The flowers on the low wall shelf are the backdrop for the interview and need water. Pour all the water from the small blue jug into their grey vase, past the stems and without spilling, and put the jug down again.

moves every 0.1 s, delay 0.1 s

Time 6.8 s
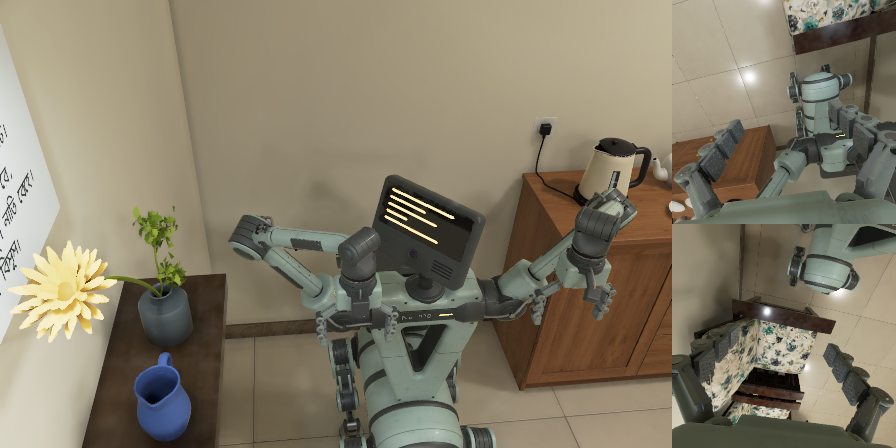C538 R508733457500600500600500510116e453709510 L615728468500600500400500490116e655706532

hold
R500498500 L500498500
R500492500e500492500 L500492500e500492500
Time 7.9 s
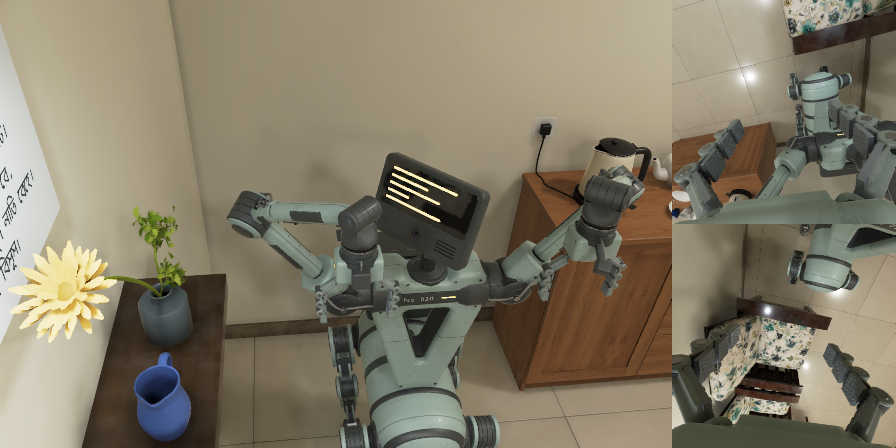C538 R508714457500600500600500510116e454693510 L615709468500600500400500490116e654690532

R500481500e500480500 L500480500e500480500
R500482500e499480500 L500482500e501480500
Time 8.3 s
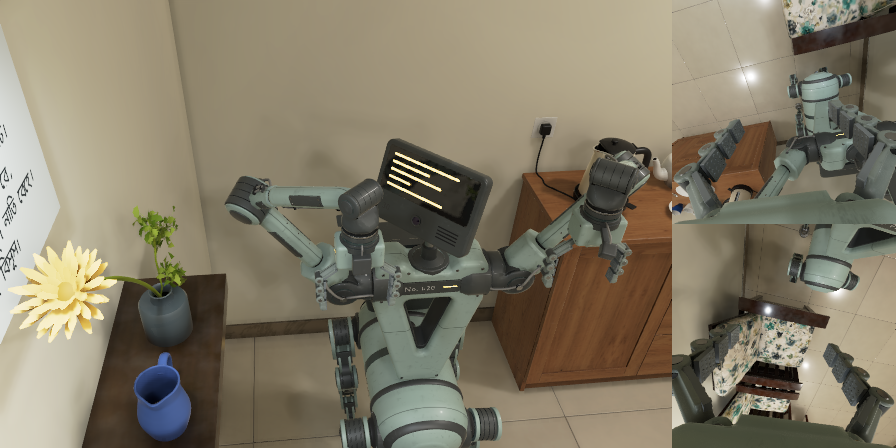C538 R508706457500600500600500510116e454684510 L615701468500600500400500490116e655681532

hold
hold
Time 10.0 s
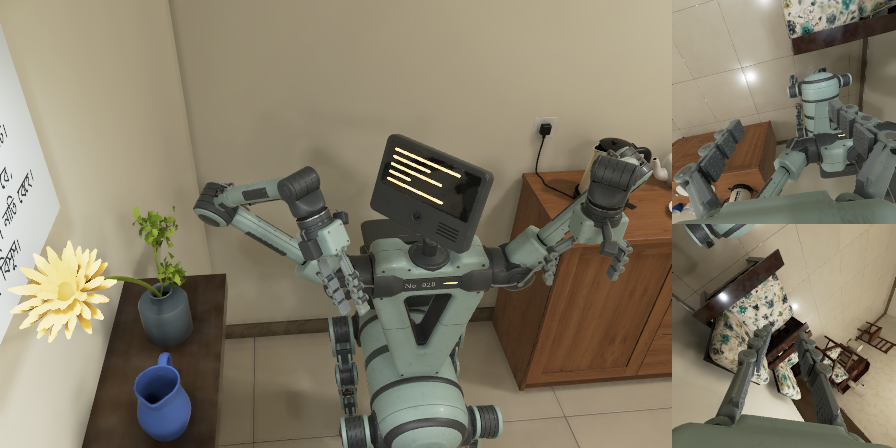C538 R505704454540583460564444448030e431701528 L615700468500600500400500490116e655679532

R494497495493522483500
R494497495493523483500
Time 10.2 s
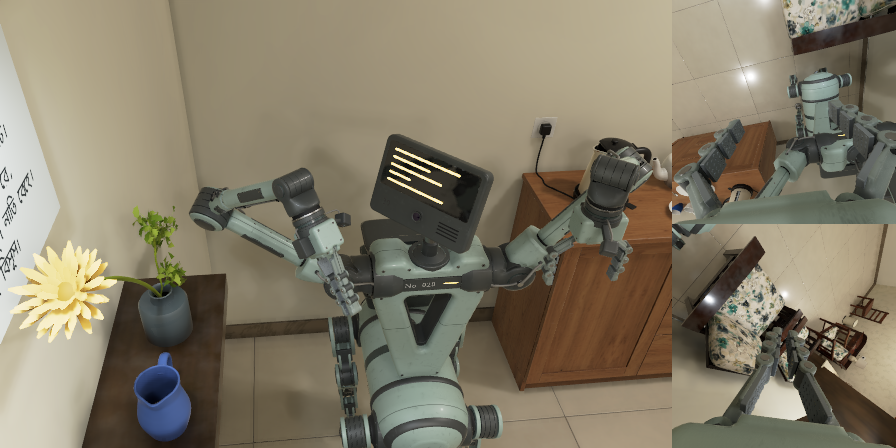C538 R504703453543574449546433442002e427707532 L615700468500600500400500490116e655679532

R494497495494523483500
R493496495494522483500
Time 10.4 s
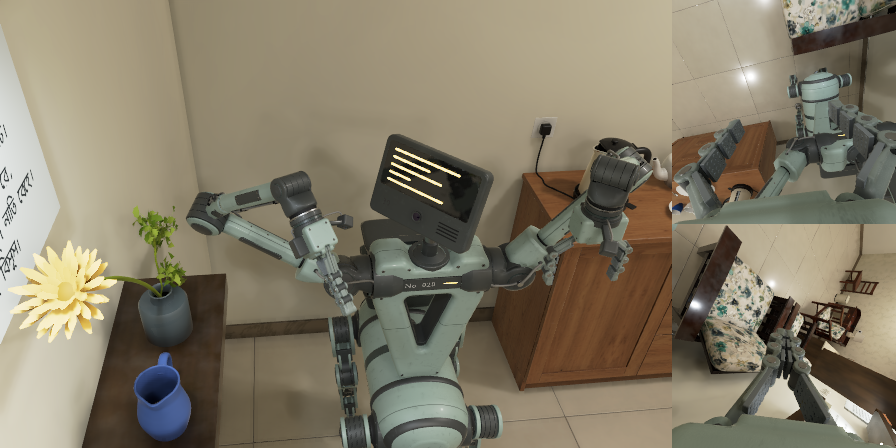C538 R503702452542566437526425439000e424712535 L615700468500600500400500490116e655679532

R492496494493522483500
R491496493493522483500
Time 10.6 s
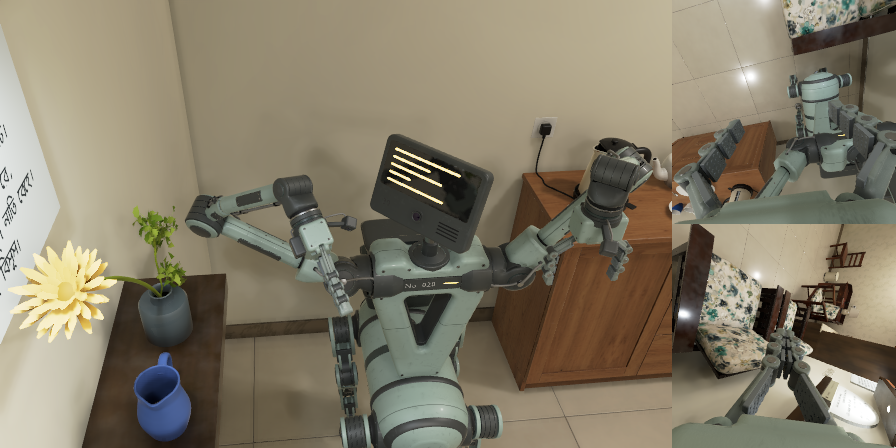C538 R501702451539557428506420440000e423716538 L615700468500600500400500490116e655679532

R490495493493522483500
R488494492493522482500
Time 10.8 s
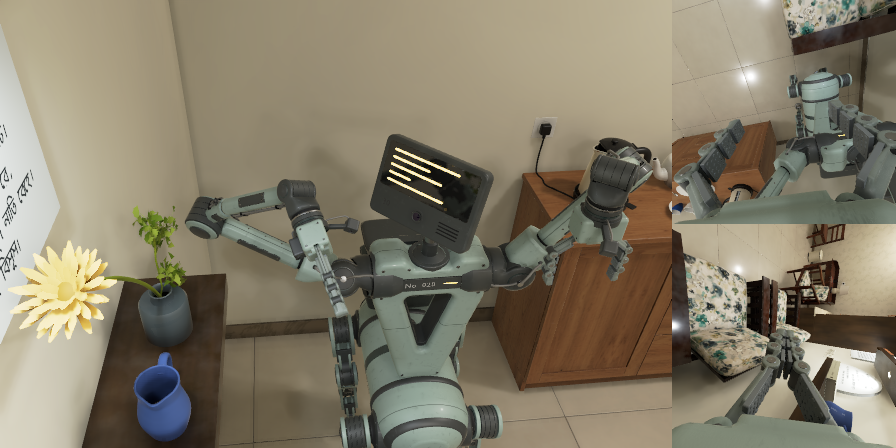C538 R499701449533548418485417446000e422719541 L615700468500600500400500490116e655679532

R485493490493522482500
R481492488493522482500
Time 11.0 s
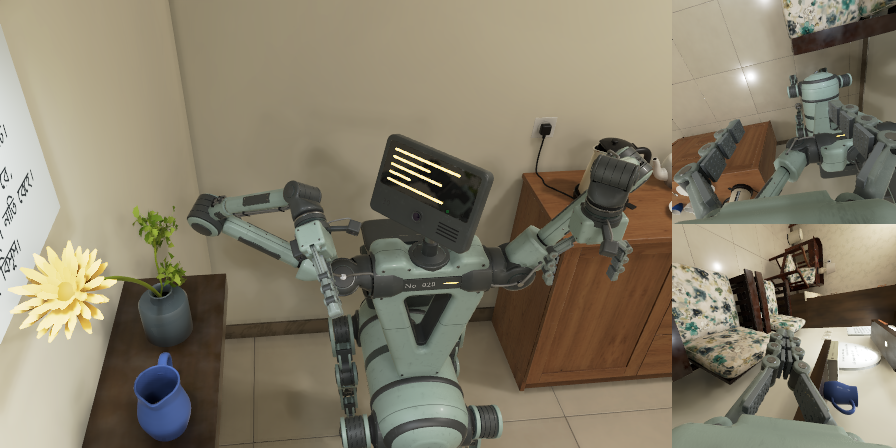C538 R497699447524539411465418455000e423719545 L616700468500600500400500490116e655679532

R478490486492522482500
R474487485492522483500
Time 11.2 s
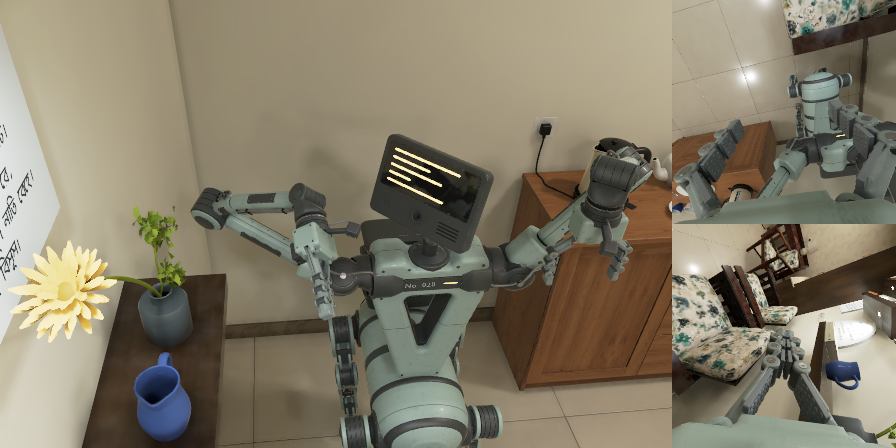C538 R493698445514531406448422466000e425717549 L615700468500600500400500490116e655679532

R471487484492521483500
R470487484492522482500
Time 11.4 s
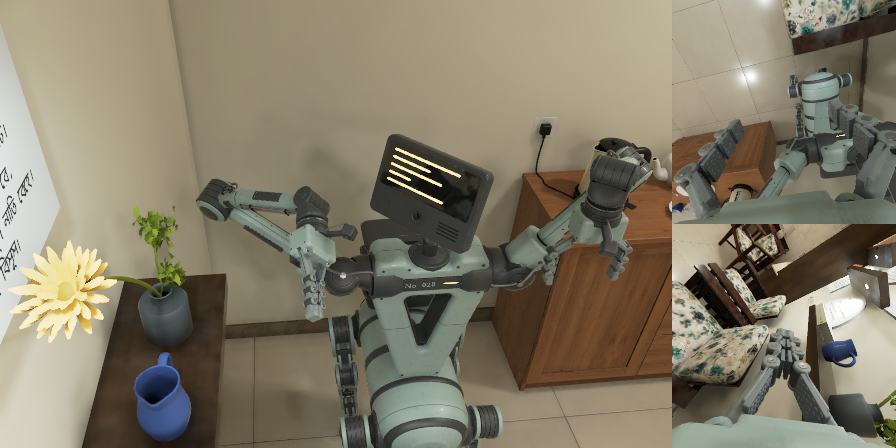C538 R487695441501524403433428481000e428713553 L615700468500600500400500490116e655679532

R470488484492522482500e518474503
R471488485492522482500e511478489
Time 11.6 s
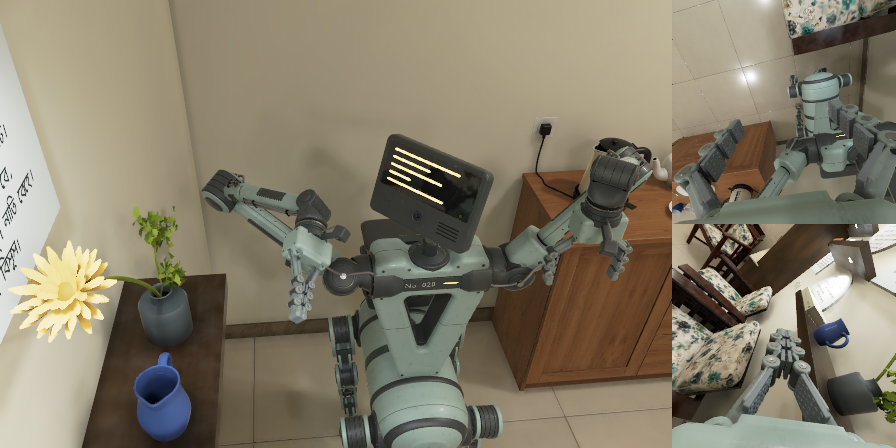C538 R480692438488519403422437497000e432708556 L615700468500600500400500490116e655679532

R472489486491522482500e505481478
R473490486491522482500e505481474
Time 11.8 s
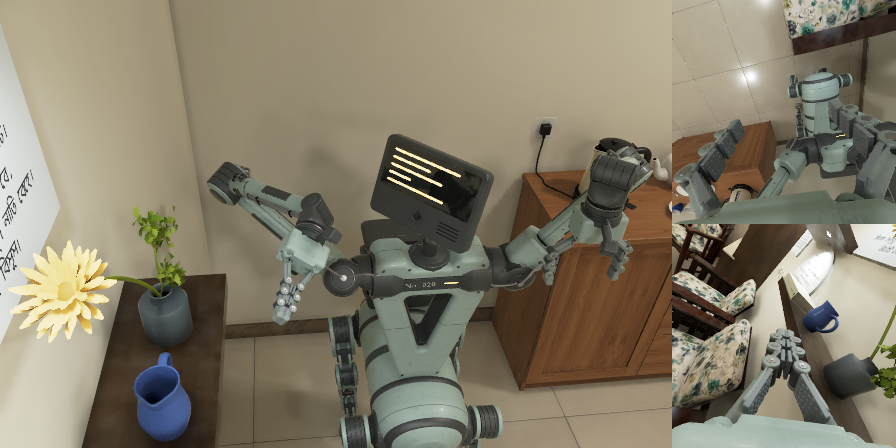C538 R474689434474516405415449514000e435703554 L616700468500600500400500490116e655679532

R473491486492521482500e506482471
R474491487492521482500e506483468
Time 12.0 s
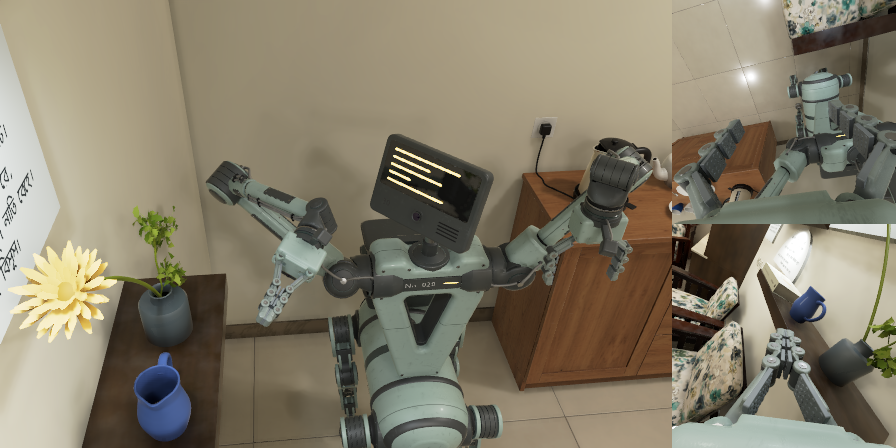C538 R468687431461514409413462532000e436699548 L615700468500600500400500490116e655679532

R475492488492521483500e507484468
R479494489493519485500e506488469
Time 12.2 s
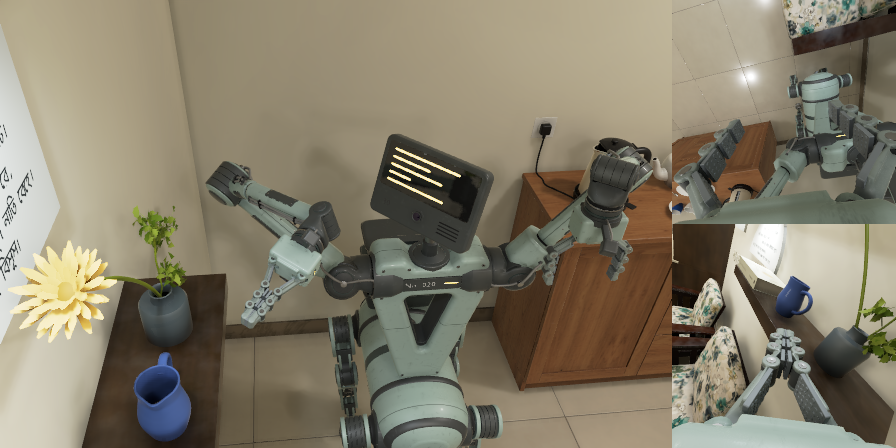C538 R462685428449515416415476547000e437695541 L615700468500600500400500490116e655679532

R483495491494515488500e507491475
R488496494495511491500e507492486
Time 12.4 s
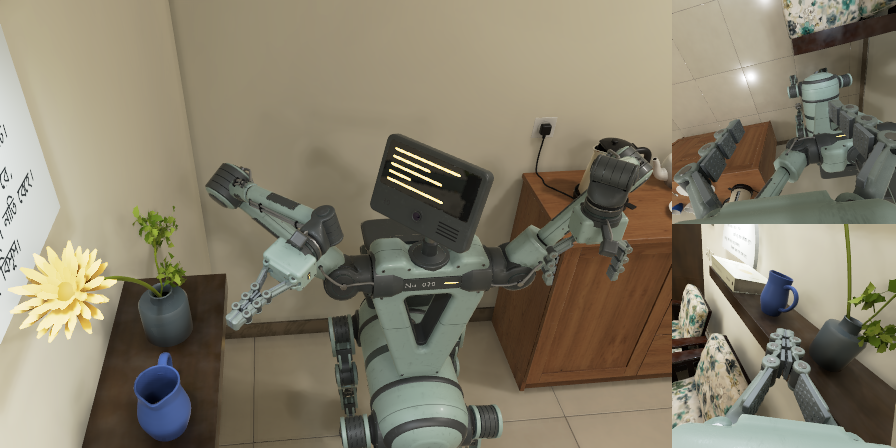C538 R457683426439518423421489561000e439692534 L615700468500600500400500490116e655679532

R492497497497507494500
R496498498498504497500
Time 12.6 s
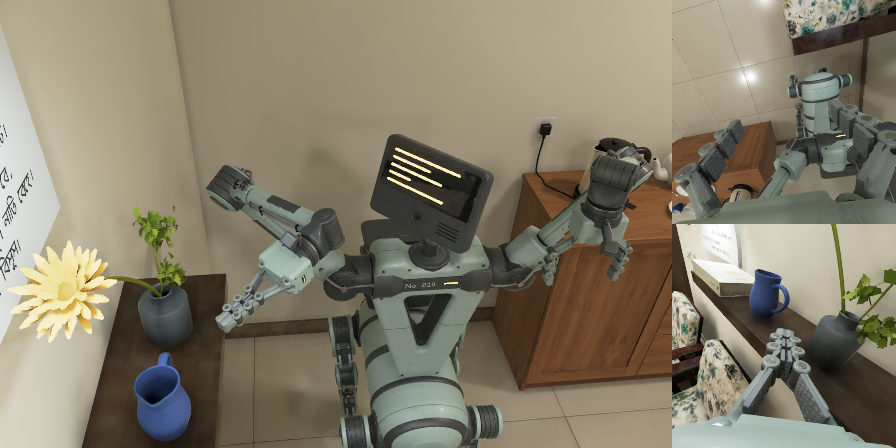C538 R454683424433520428426497568000e440690530 L615700468500600500400500490116e655679532

hold
hold
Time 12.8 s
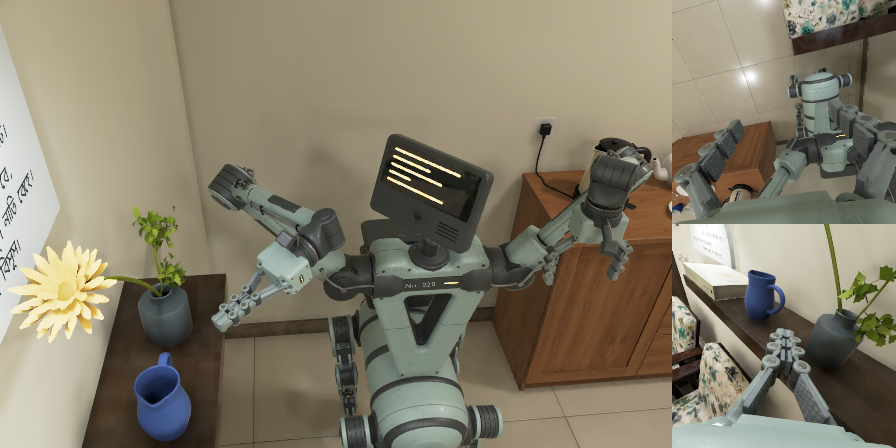C538 R453682424431521430429500570000e441689529 L616700468500600500400500490116e655679532

hold
R497500498
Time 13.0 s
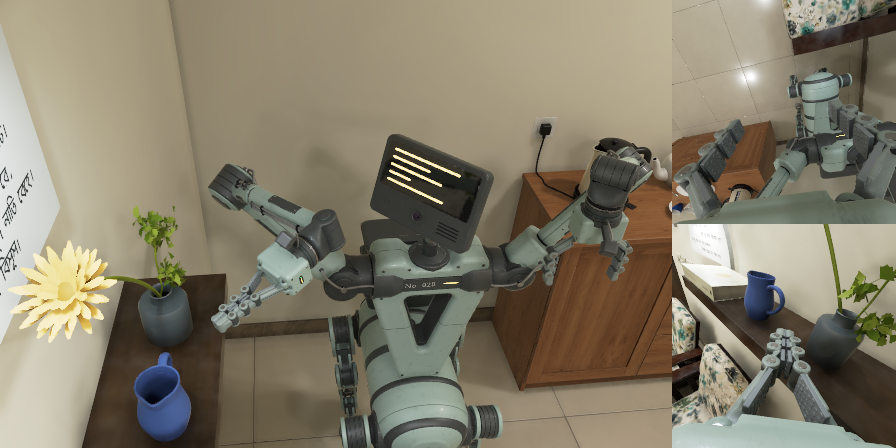C538 R453682424431521430429500570000e441689529 L615700468500600500400500490116e655679532

R492500495
R487500492501501500500
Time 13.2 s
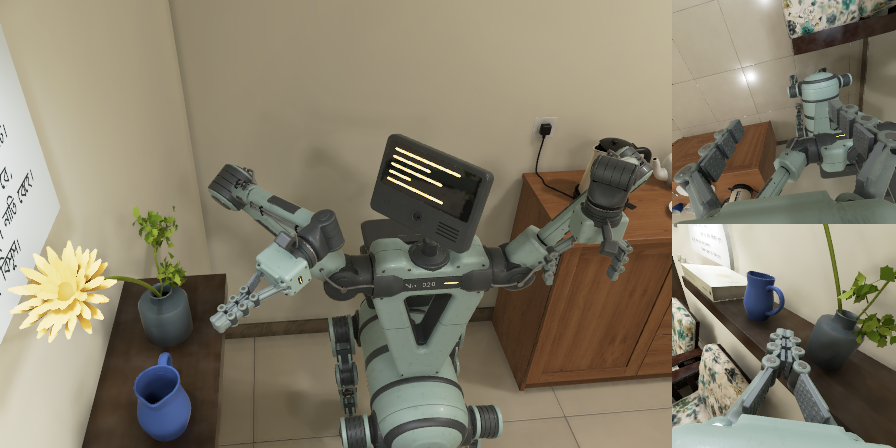C538 R452682423431521430429500570000e441689529 L616700468500600500400500490116e655679532

R484500490500502500500
R481500488500502500500
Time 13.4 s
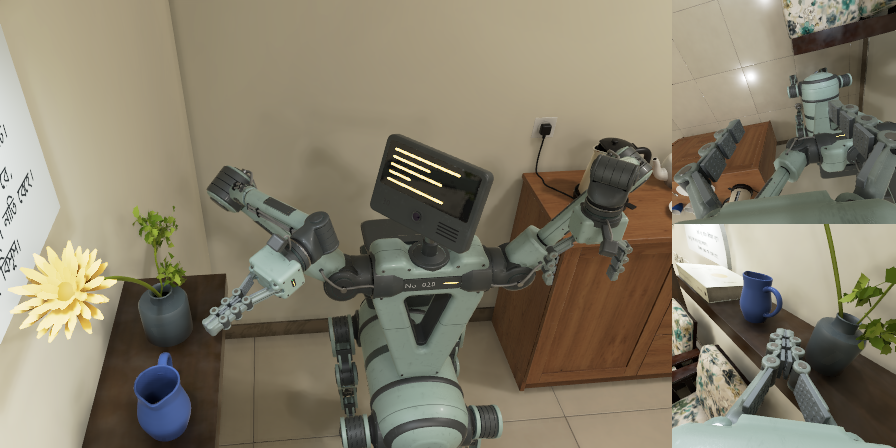C538 R449682421431521431430500571000e441690529 L615700468500600500400500490116e655679532

R478499486500502500500
R477500484500502501500
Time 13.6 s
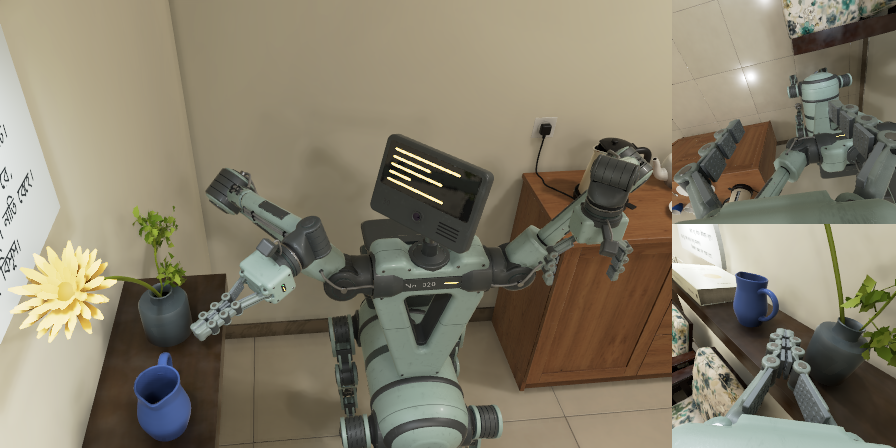C538 R444682418430521432431500572000e440691527 L616700468500600500400500490116e655679532

R478502484
R479503483500501500500
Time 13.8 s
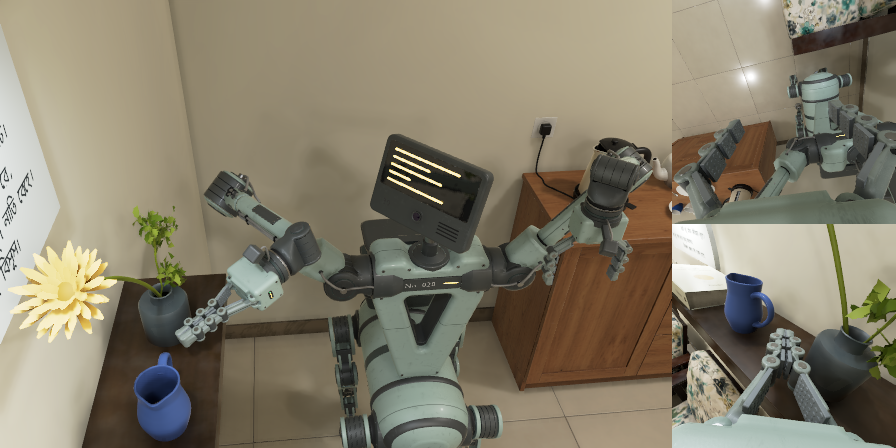C538 R439682414428521433432500573000e439691525 L615700468500600500400500490116e655679532

R482504483
R493504484
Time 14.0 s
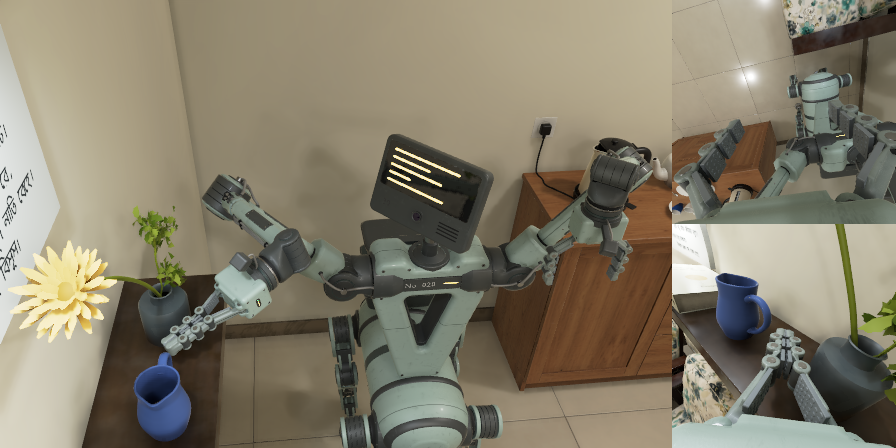C538 R434683411428521434432500574000e439692523 L615700468500600500400500490116e655679532

R506502488
R517500494
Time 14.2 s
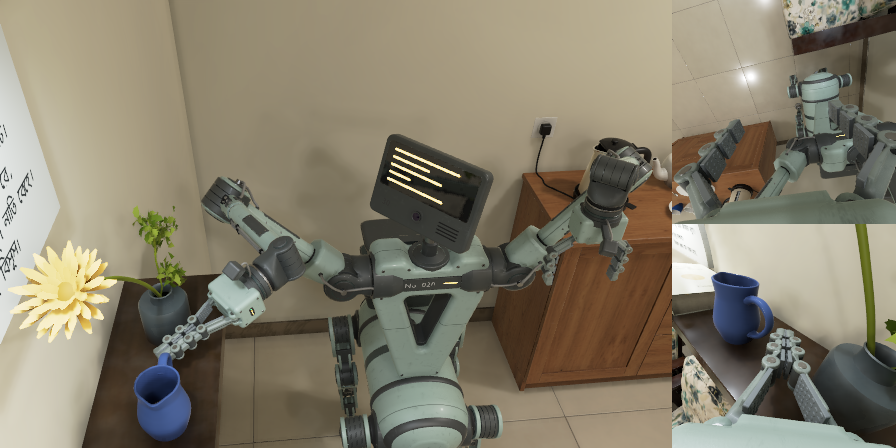C538 R434684407428521434433500574000e439692521 L615700468500600500400500490116e655679532

R522500498
R523500497e506495489
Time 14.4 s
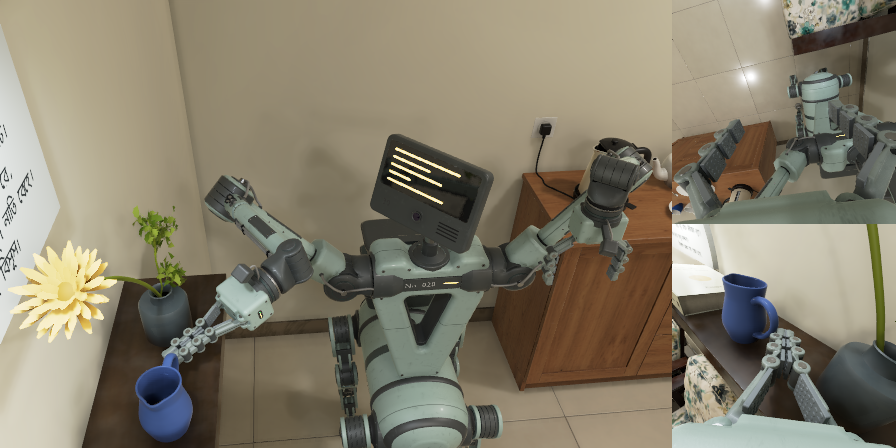C538 R438684406428521434433500574000e441690519 L615700468500600500400500490116e655679532

R523501493e503500483
R522501490500499500500e503501481
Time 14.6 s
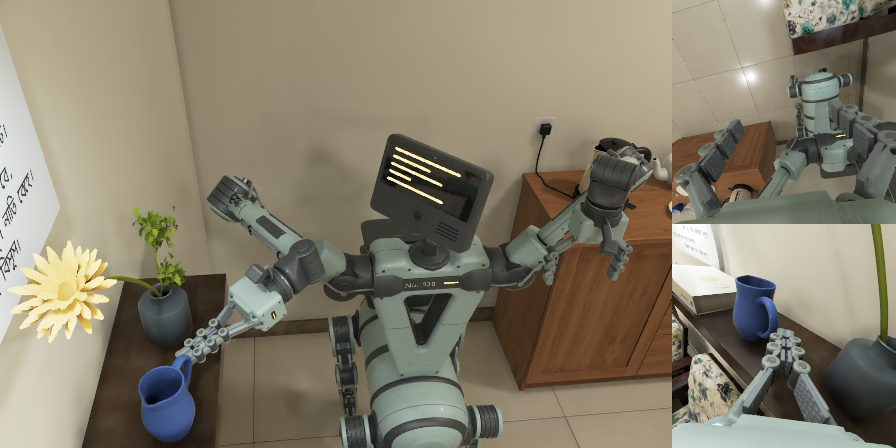C538 R443684406428521434433500574000e443689517 L615700468500600500400500490116e655679532

R521500488500498500500e503501481
R519499487500497500500e505499483
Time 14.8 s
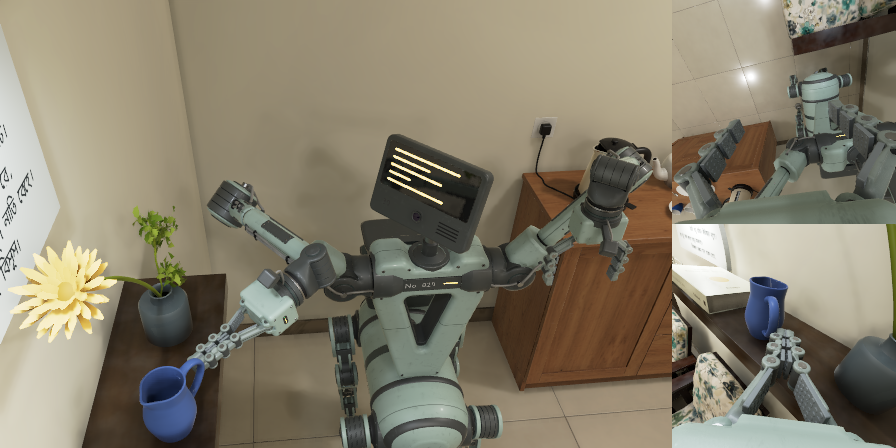C538 R448684403428521433432500573000e443689513 L615700468500600500400500490116e655679532

R518500485500497500500e506500483
R517500483500497500500e505502481
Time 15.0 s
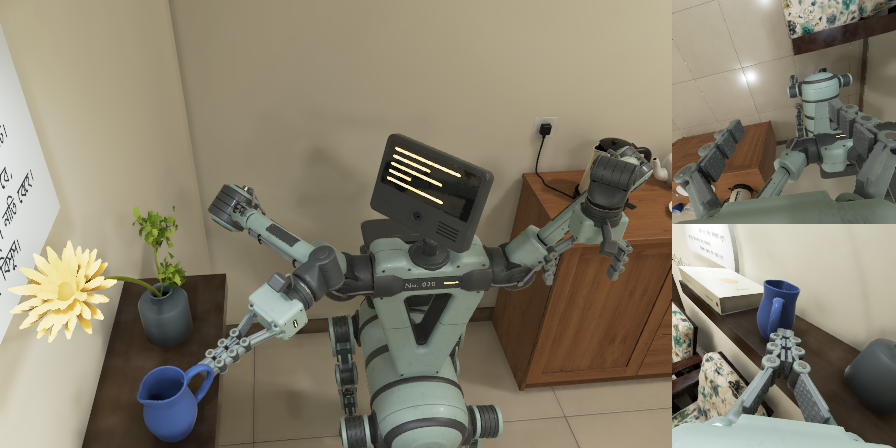C538 R452684400430521432430500572000e445689509 L615700468500600500400500490116e655679532

R514501481e506501482
R510500479500498500500e505502482
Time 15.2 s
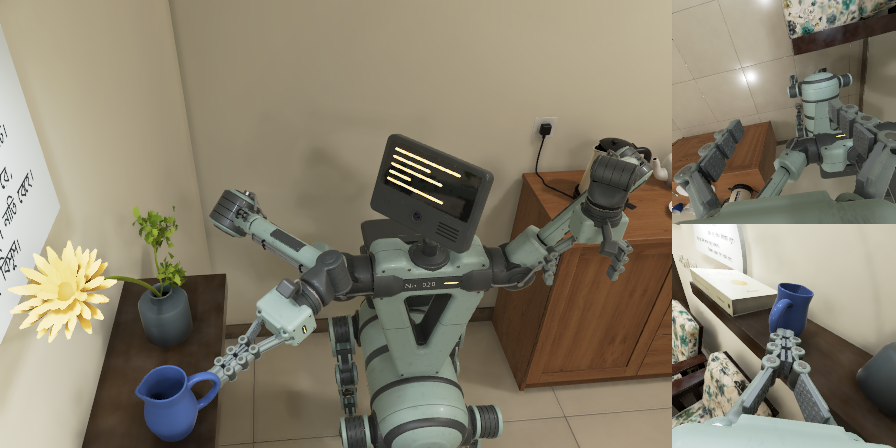C538 R456684396431521431429500571000e446689505 L616700468500600500400500490116e655679532

R508500478500497501500e503506481
R504500477499497500500e503505483
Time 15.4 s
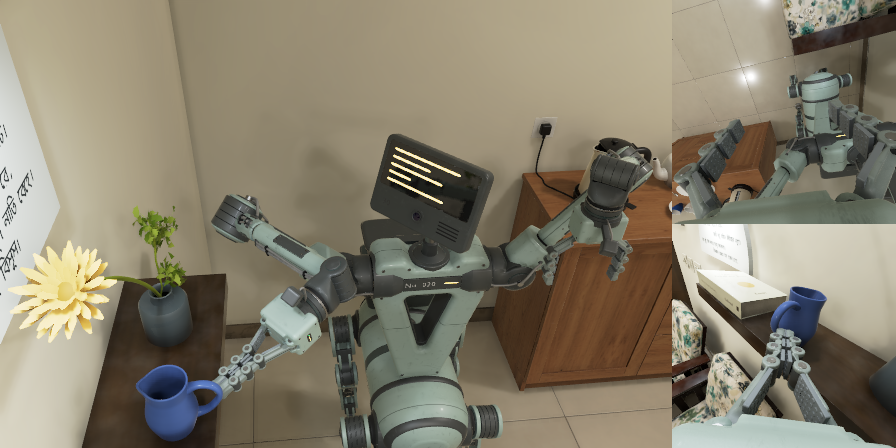C538 R458684391432521430428499570000e448689500 L615700468500600500400500490116e655679532

R501500477499497500500e505502487
R498500479e505501490
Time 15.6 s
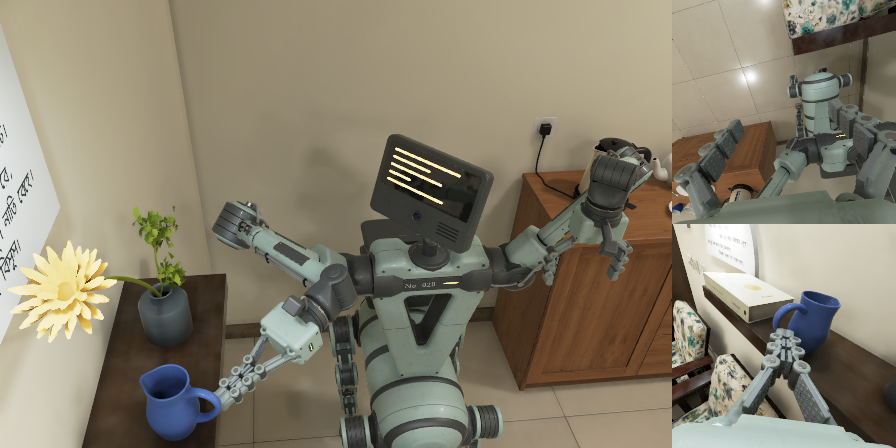C538 R459684386433521429427500568000e448690496 L615700468500600500400500490116e655679532

R496501482500498500500e503502491
R496500486500498500500e501502494
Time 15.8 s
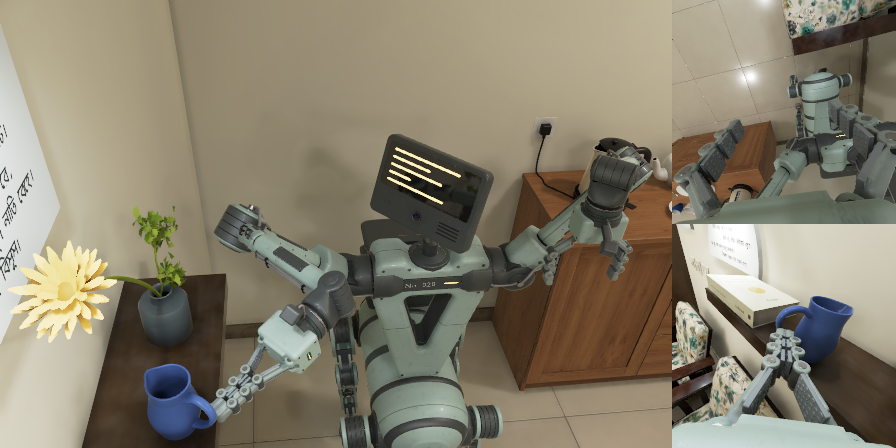C538 R458684382434521428426500567000e450690494 L616700468500600500400500490116e655679532

R497500492
R503498501
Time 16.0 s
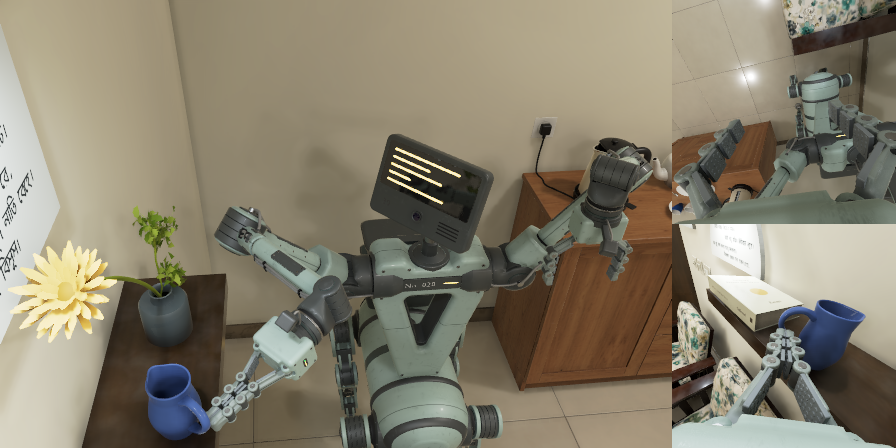C538 R457684379435521427425500566000e450691492 L615700468500600500400500490116e655679532

R508497509
R513495515e497501503
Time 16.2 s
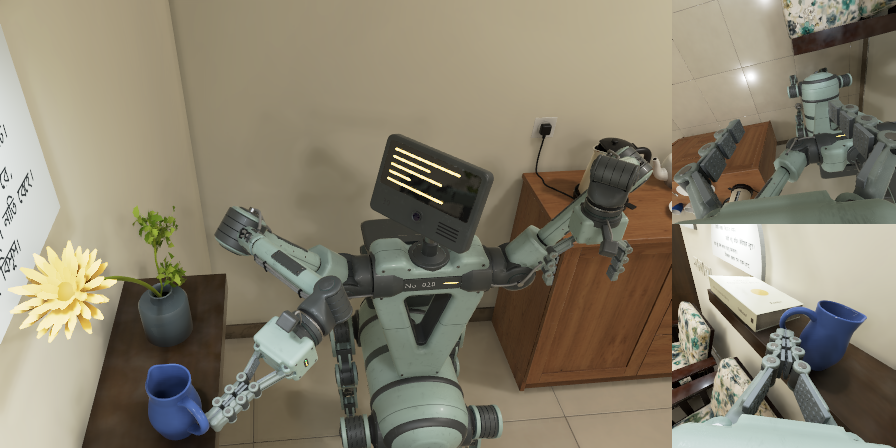C538 R458684380435521427425500566000e450691492 L615700468500600500400500490116e655679532

R515495518e496504500
R513497514e498501501
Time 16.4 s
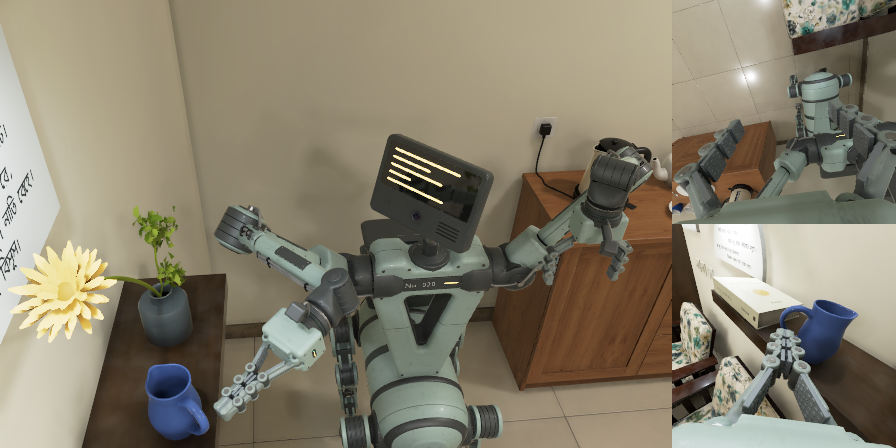C538 R461682383435521427425500566000e450690493 L616700468500600500400500490116e655679532

R509497510e500498502
R505498505
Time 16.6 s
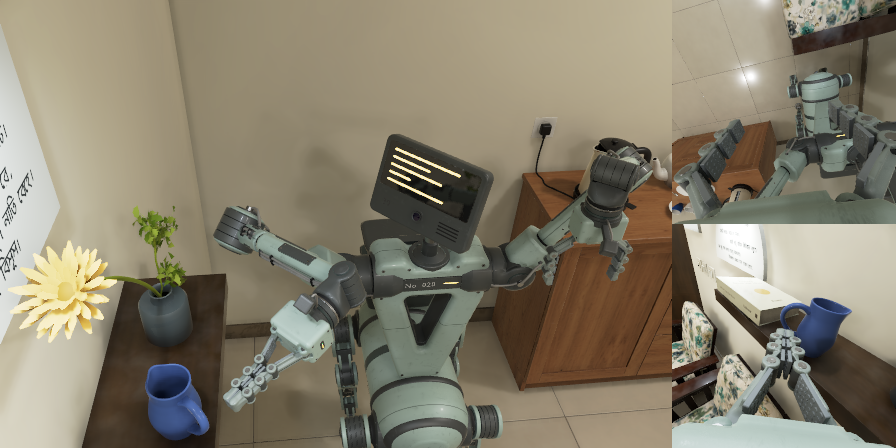C538 R464682386435521427425500566000e449691493 L615700468500600500400500490116e655679532

R501500502
hold
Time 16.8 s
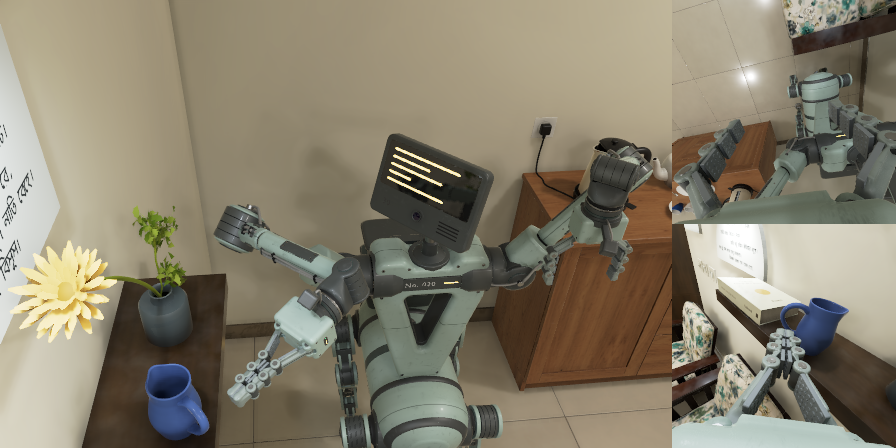C538 R465681387435521427425500566000e450690494 L615700468500600500400500490116e655679532

hold
R495500503499499501540
R490500506497499503540
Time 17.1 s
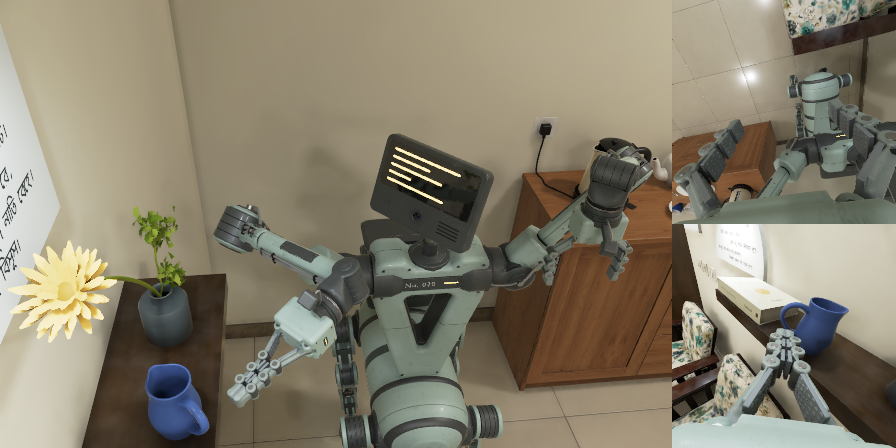C538 R465681387435521427425500566000e450690494 L615700468500600500400500490116e655679532

R483500510494498504540
R479501513493497505540
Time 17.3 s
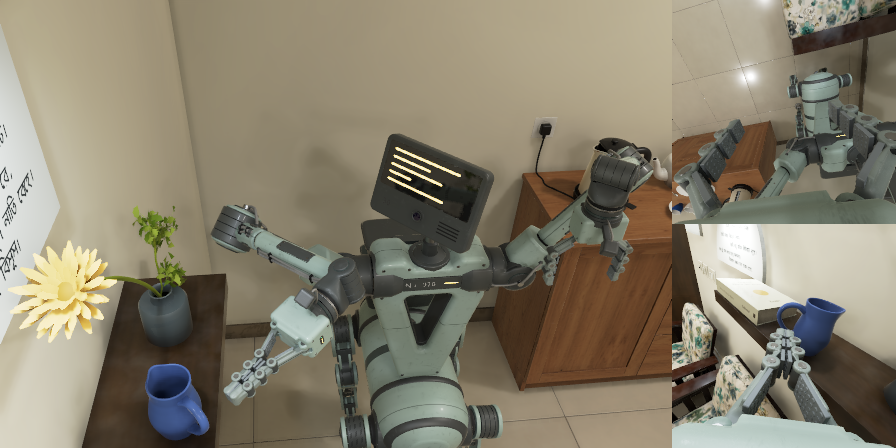C538 R463681389435518426424499566000e447692495 L616700468500600500400500490116e655679532

R477501514493497506540
R478501513493498506540
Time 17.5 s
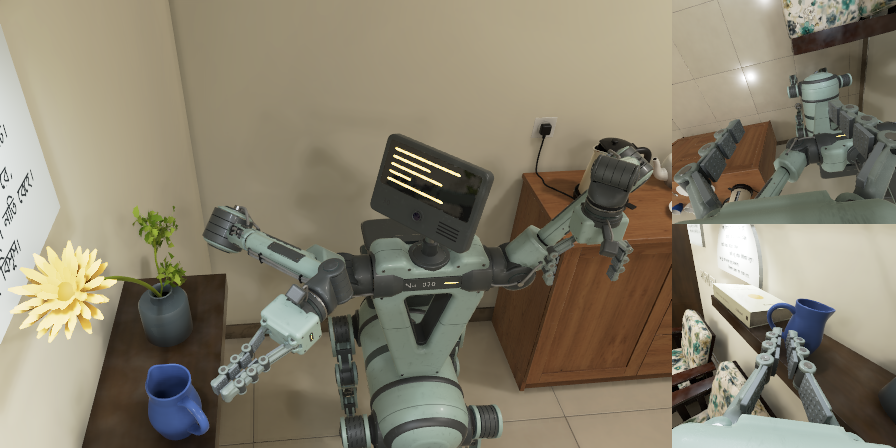C538 R458682391437511423423500564015e441696499 L616700468500600500400500490116e655679532

R484501510495499504540
R489500507497499503540
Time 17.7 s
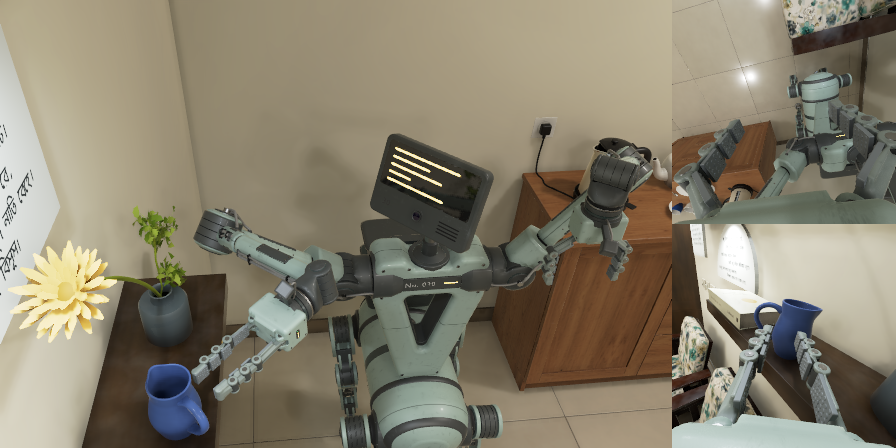C538 R453682394438504422422500562042e435700503 L615700468500600500400500490116e655679532

R495499504498500502531
hold
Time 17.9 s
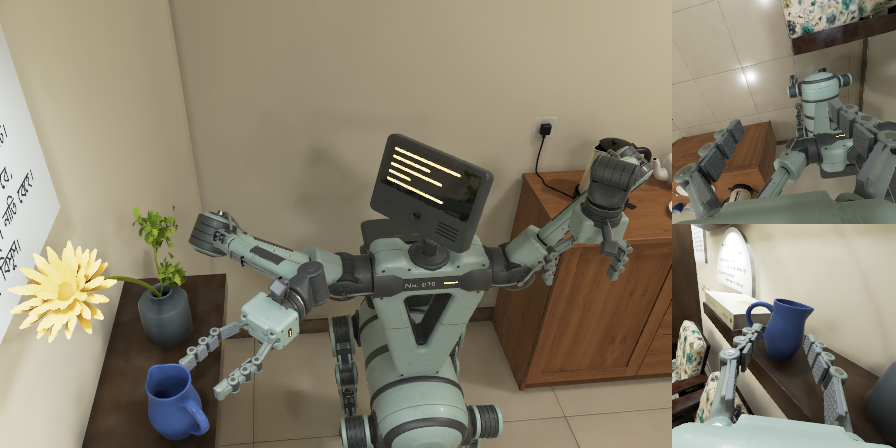C538 R450682396439500421421500561071e432703505 L615700468500600500400500490116e655679532

hold
hold
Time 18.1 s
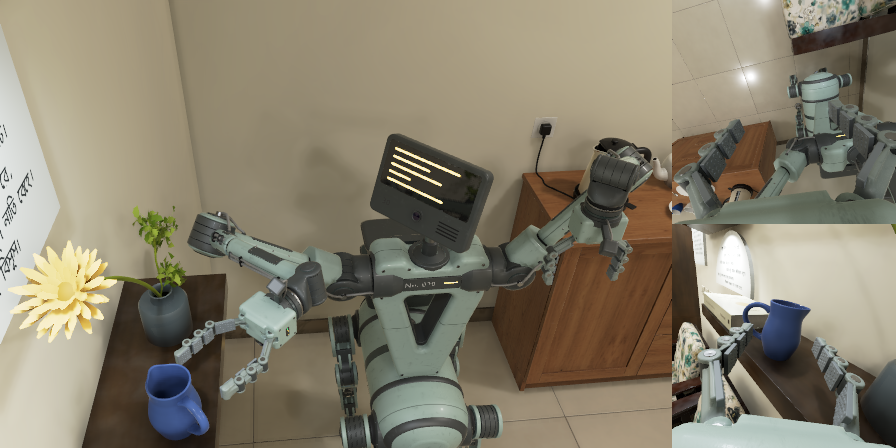C538 R450682397438499421421500562087e432704505 L615700468500600500400500490116e655679532

hold
Re504493506
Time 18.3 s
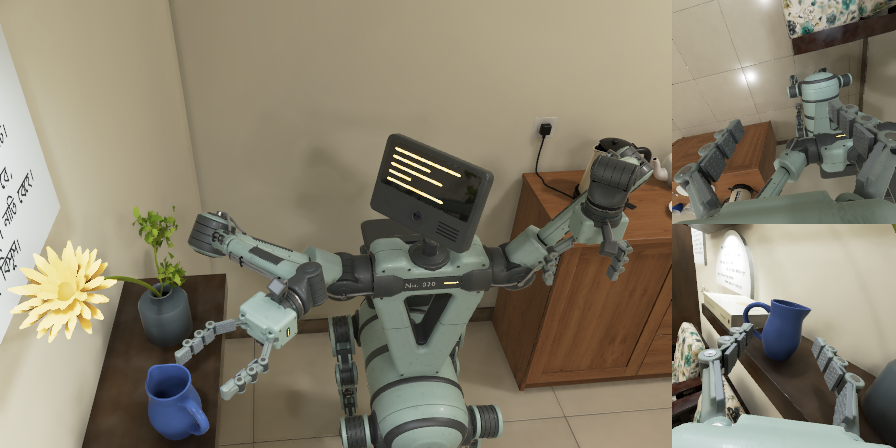C538 R450682396438499421421500562088e432704505 L615700468500600500400500490116e655679532

Re509483513
Re513478518
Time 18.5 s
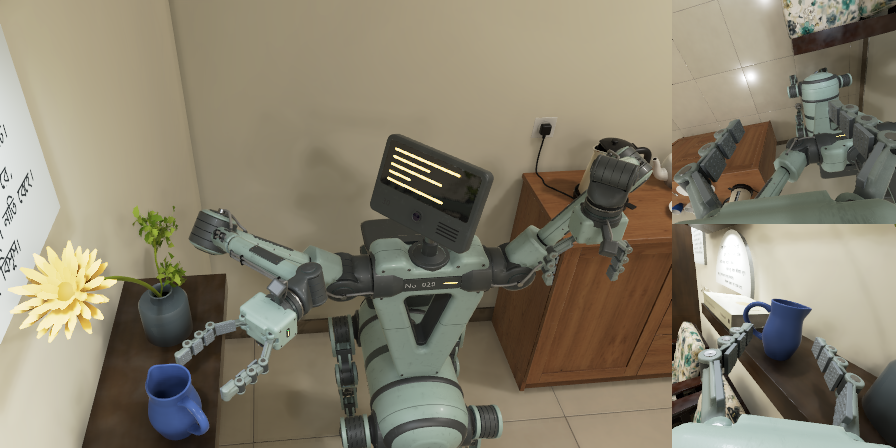C538 R450682396438499421421500562088e433702506 L615700468500600500400500490116e655679532

Re515476519
R500501500e518476518
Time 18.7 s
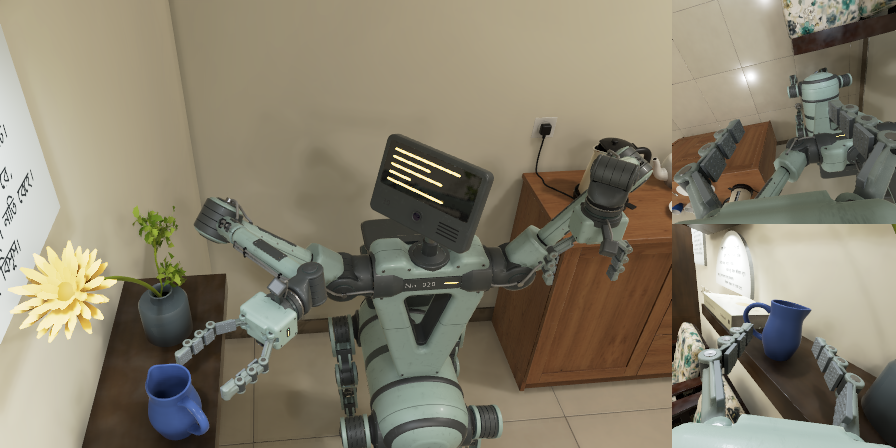C538 R450682396438499421421500562087e436697510 L615700468500600500400500490116e655679532

Re521476518
Re523476518 L500500500
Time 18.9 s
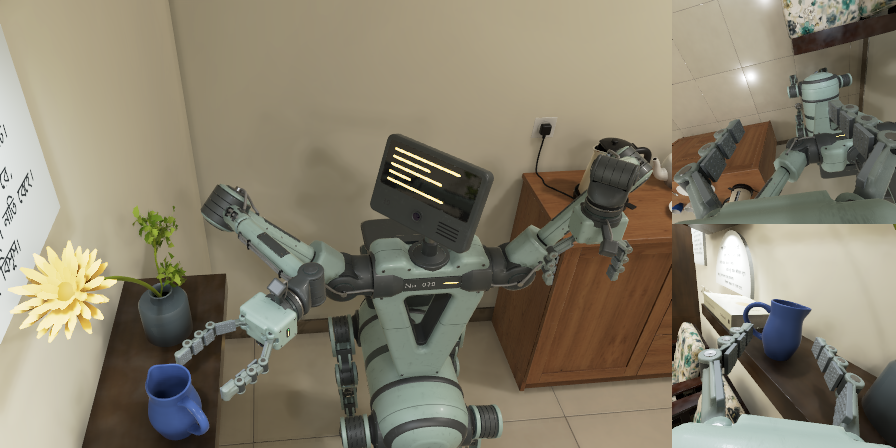C538 R450682396438499421421500562087e440692514 L615700468500600500400500490116e655679532

Re517483513
hold
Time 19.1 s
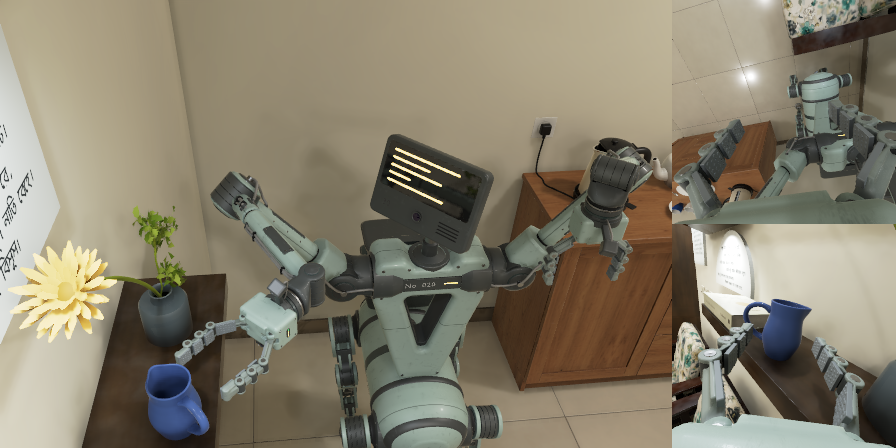C538 R450682396438499421421500562088e445687518 L615700468500600500400500490116e655679532

hold
hold
